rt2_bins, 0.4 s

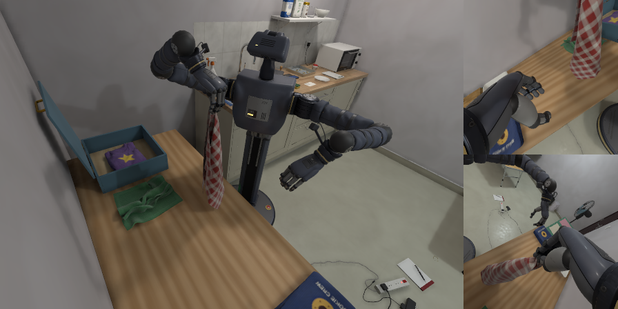R 481 -90 1338, 1 5 -100, 10 99 5, 0, tips 13 44 123, 21 48 125, 3 47 125, -12 47 122, -28 49 109. L 499 221 1133, -17 -19 -97, -74 67 0, 41, tips 15 -19 124, 21 -75 125, 4 -75 125, -13 -76 122, -28 -77 109. Base. Camera 1136 158 1690, -76 -20 -62, -32 94 9

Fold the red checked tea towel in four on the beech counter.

0 125 131 127 126 129 156 255 128 128 128 128 128 128 128 128 128 128 128 128 128 128 128 138 121 128 119 136 126 146 128 128 128 128 128 128 128 128 128 128 128 128 128 128 128 128 128 128
